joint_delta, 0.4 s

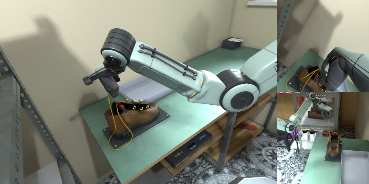R joints -31 46 80 -41 -99 40, 743 250 288, 8 -15 -99, 88 -45 14, 0, tips 22 45 129, 25 65 130, 8 53 78, -13 50 69. Torso joints 674. Base. Camera 352 628 622, 48 -68 -55, -85 -50 -13

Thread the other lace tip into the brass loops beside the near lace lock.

R552517356546599528500t500502499i501496498m500500500r500500500
